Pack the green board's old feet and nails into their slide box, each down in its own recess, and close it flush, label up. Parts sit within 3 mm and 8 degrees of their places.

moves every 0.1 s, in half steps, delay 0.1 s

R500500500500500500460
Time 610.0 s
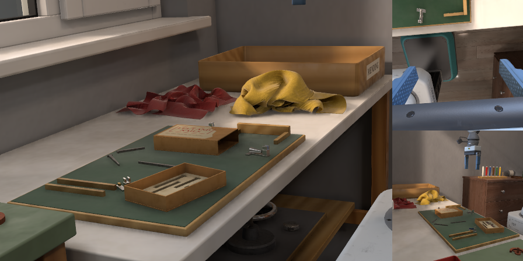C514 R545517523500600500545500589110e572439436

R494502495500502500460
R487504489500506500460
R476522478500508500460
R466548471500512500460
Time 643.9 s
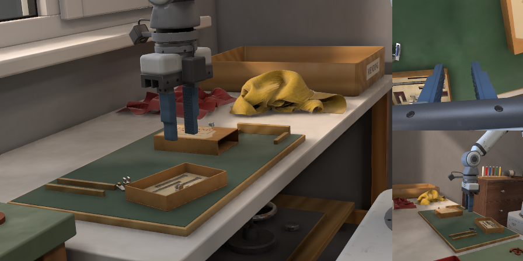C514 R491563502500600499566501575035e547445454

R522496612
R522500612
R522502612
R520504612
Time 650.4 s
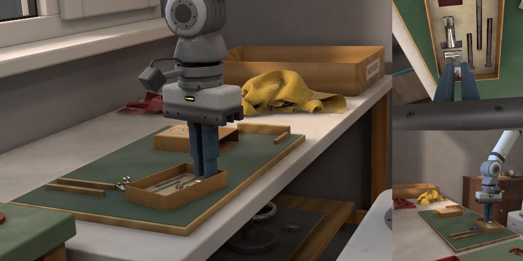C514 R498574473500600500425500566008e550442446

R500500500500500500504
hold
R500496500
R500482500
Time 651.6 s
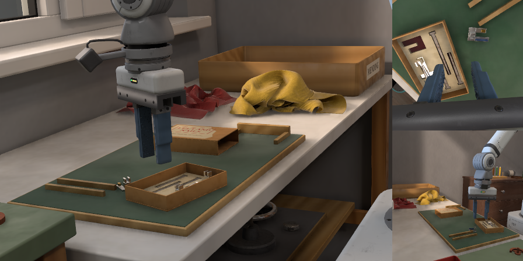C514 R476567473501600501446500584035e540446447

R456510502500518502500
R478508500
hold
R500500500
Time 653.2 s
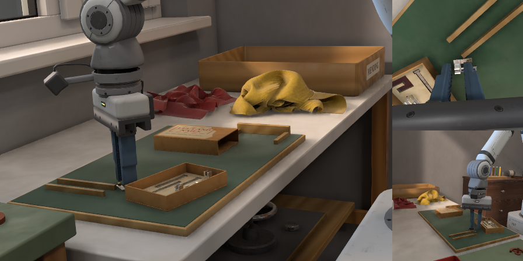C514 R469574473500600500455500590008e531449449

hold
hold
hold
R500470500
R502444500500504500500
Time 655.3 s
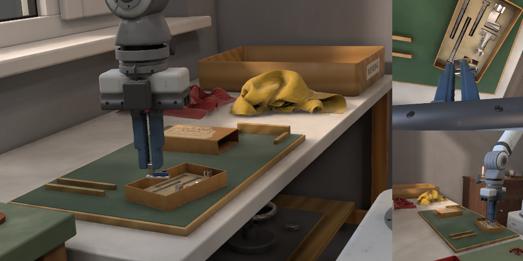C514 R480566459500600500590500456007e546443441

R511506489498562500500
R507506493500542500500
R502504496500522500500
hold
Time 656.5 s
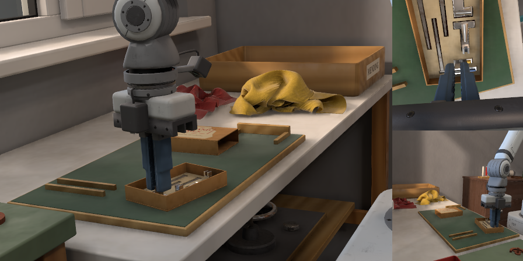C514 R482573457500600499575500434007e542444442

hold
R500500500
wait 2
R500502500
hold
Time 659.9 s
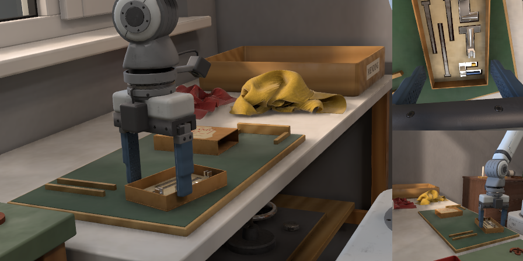C514 R481573460500600500575500434087e541445443

R500502500
hold
R500498500500500500497
R500500500500500500496
hold
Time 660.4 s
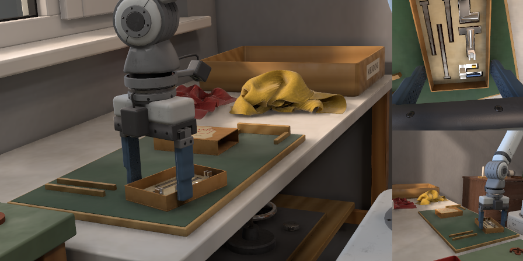C514 R481574460500600500575500434087e540445443

hold
R500498500500500500497
hold
R500500500500500500497
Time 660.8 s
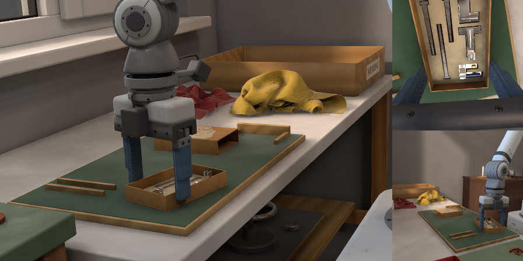C514 R481574460500600500575500434080e541445443

R500500500
hold
R500500500502500500496
R500500500500500500509
R500500500500500500500
hold
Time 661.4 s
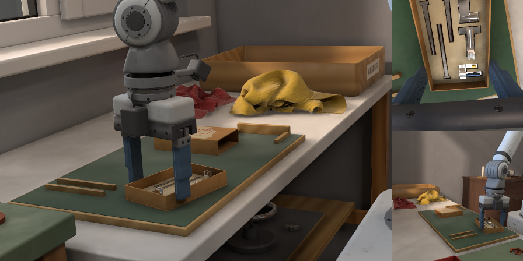C514 R481574460500600500575500434079e540445443

hold
hold
R500488500
R500474500
R500460500
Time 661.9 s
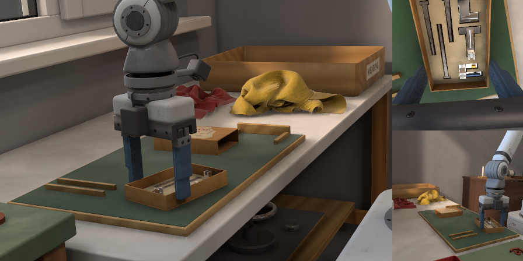C514 R481572460500600500575500434079e543444442

R504458502500498500500
R515470511500486500500
R528486523500474498500
R545496538500460498500
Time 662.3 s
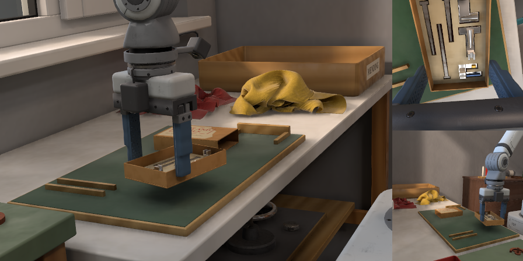C514 R484565462500600500581500442079e549442441

R558498549500446500500
R569496556500438500500
R573498561502432500500
R575498561502430500500
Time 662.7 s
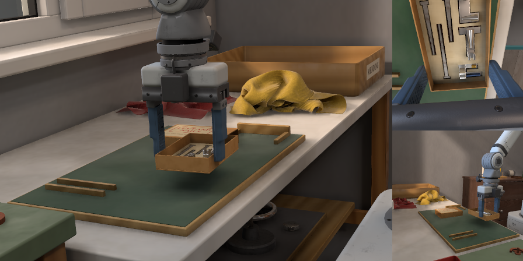C514 R496565472499600499597500475079e557441442

R575498563500430498500
R575498563500430498500
R575500563502430498500
R575500563502430500500
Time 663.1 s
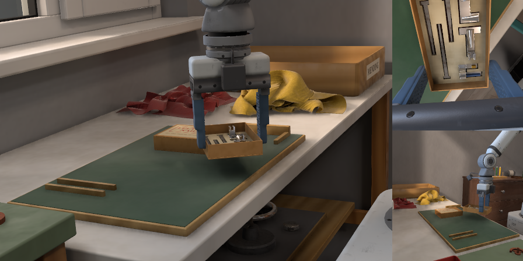C514 R512565485500600499597501526079e563440443

R573500561502432498500
R567500558502438498500
R560500550502444498500
R545502538500456498500
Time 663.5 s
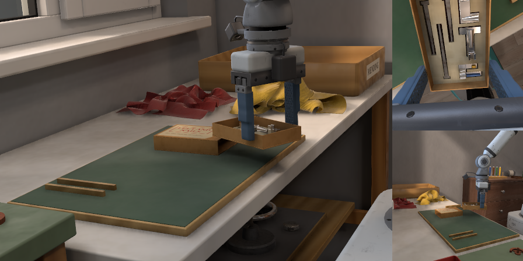C514 R527565498500600499574501567079e565440445

R530506527500470498500
R511518517
R497530510502496500500
R489534507
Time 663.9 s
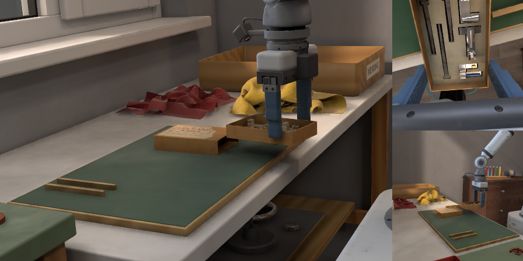C514 R532569503501600500560500580079e563441450

R490530505
R494522501500500500500
R498514500
hold
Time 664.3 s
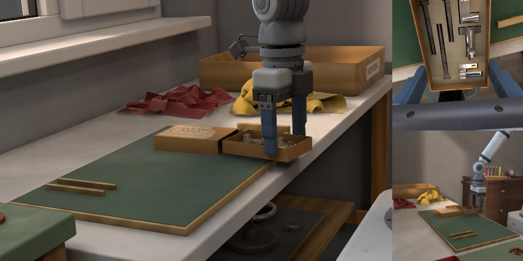C514 R530574503501600500560500580079e560442455

hold
R500502500
hold
R500504500
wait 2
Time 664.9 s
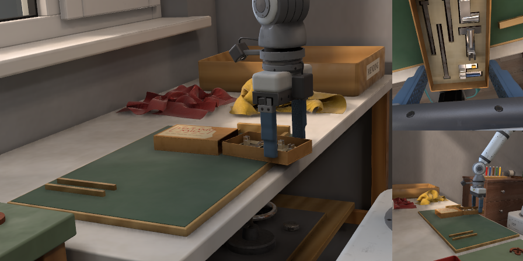C514 R530574503501600500560500580080e560442455

hold
R500498502
R498494502
R494494503
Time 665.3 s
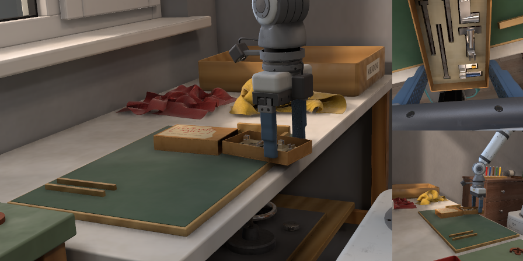C514 R530574504501600500560500580079e560442455

R490496505
R488498505
R488498503
R490498501500496500500
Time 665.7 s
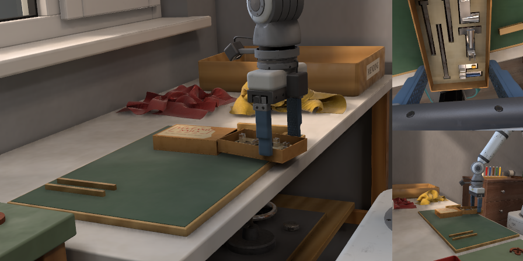C514 R528573504501600500560500580079e559442455

R492500503498492500500
R493500511498486500500
R494500520500482500500
R492498523502480500500
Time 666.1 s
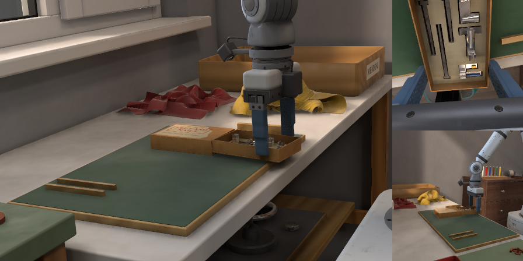C514 R526574507501600499552500585079e558443457

R488498521500482500500
R482500517500492500500
R477500512
R469500513502502500500
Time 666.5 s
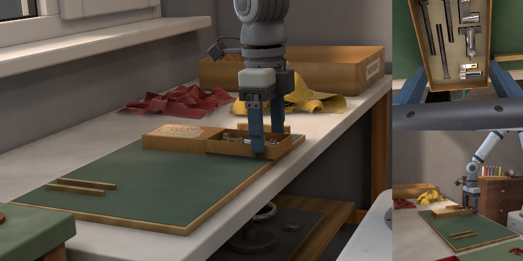C514 R522574510502600499546500589079e555444460

R460498521500502500500
R452500526
R452500526
R462500519
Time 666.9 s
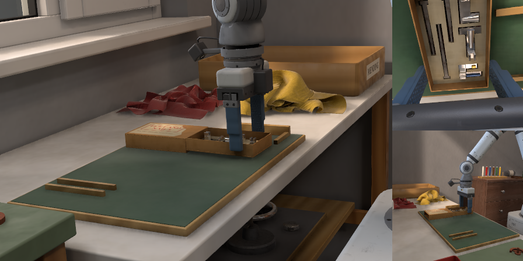C514 R513574515502600499547500588079e550447465

R477498512502500502500
R489498507
hold
hold
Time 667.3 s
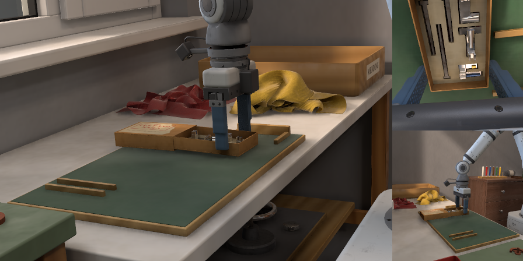C514 R510574517501600500547500588079e548448466

hold
R505498488498510498500
R510498479498520498500
R508498475498526498500
R502498476498526498500
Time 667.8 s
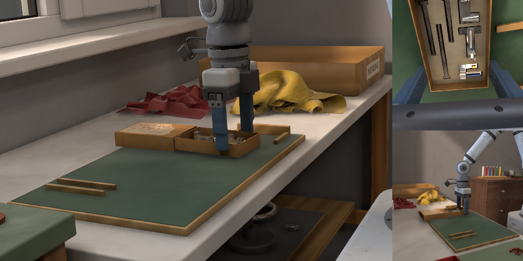C514 R511574514502600499555500583079e549447464

R497500486498516498500
R496502496500506500500
R498504500
R500504500
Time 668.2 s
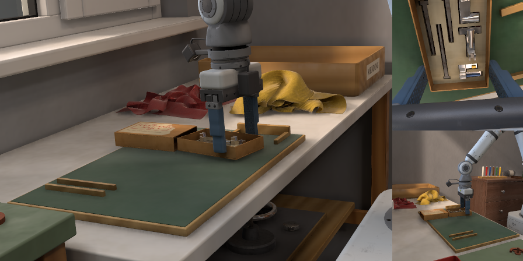C514 R511574512503600498563500577079e549447464

hold
hold
R502498504500498500500
R501494508498496500500
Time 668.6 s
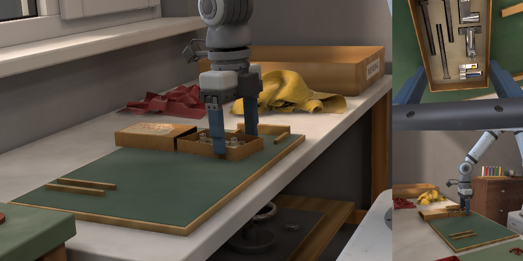C514 R511574512503600498563500578079e549447464

R495494508
R489496507
R488498505
R490500503
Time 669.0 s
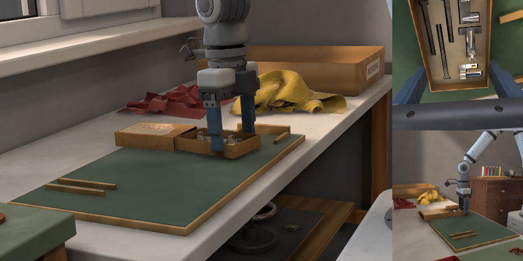C514 R509573513503600497562500579079e548447465

R492500501500496500500
R492498503500492500500
R493498511500486500500
R494498520500482500500
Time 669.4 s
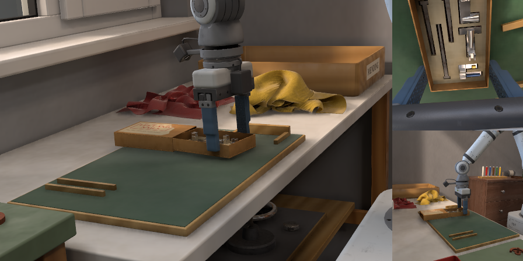C514 R507573515504600497557500582079e547448466

R492500523500480498500
R490498523502482500500
R484500517502492500500
R481500510500502500500
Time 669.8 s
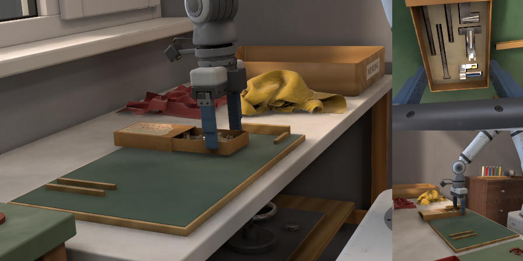C514 R505573519504600498548500588079e545450468

R486500505
hold
hold
R477498506500504500500
